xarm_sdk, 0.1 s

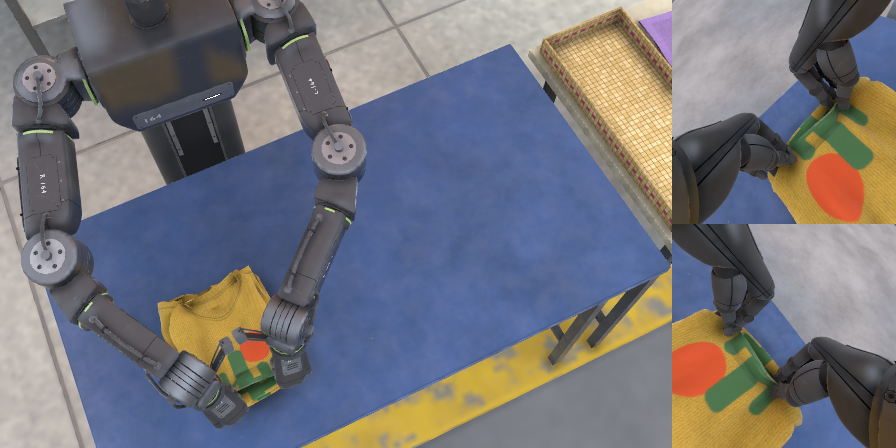R 617 -115 869, -48 -1 -88, 83 33 -46, 1, tips 14 30 105, 19 44 106, 3 42 106, -11 39 103, -23 40 91. L 601 -17 870, -47 -10 -88, -88 10 46, 0, tips 11 -42 104, 18 -39 104, 1 -45 108, -11 -39 103, -23 -39 92. Base. Camera 1029 -21 2268, -42 14 -90, 39 92 -4
right.set_servo_cartesian([616.8, -115.4, 869.2, -152.5, -8.4, 107.3])
right.set_gripper_position(8)
right.move_thumb(13.8, 29.6, 105.1)
right.move_index(18.6, 43.9, 106.1)
right.move_middle(2.6, 41.9, 106.2)
right.move_ring(-10.9, 39.2, 102.7)
right.move_little(-23.5, 39.6, 91.5)
left.set_servo_cartesian([600.7, -17.1, 870.1, 152.5, -7.9, -92.6])
left.set_gripper_position(0)
left.move_thumb(11.0, -42.2, 103.6)
left.move_index(18.0, -38.6, 104.1)
left.move_middle(1.2, -45.4, 107.9)
left.move_ring(-10.8, -38.6, 102.6)
left.move_little(-22.8, -39.4, 92.1)
base.move(0.0, 0.0, 0.0)

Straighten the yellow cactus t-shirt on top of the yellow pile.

right.set_servo_cartesian([621.3, -114.6, 871.1, -153.1, -8.4, 107.3])
right.set_gripper_position(0)
right.move_thumb(19.6, 73.9, 74.7)
right.move_index(13.8, 16.1, 89.8)
right.move_middle(5.1, 27.0, 97.1)
right.move_ring(-10.8, 38.6, 102.5)
left.set_servo_cartesian([605.8, -15.3, 873.0, 153.6, -7.9, -92.8])
left.move_thumb(19.3, -81.4, 75.0)
left.move_index(14.3, -16.1, 89.5)
left.move_middle(5.3, -26.3, 97.2)
left.move_ring(-10.7, -38.9, 102.4)
left.move_little(-22.8, -39.3, 92.1)
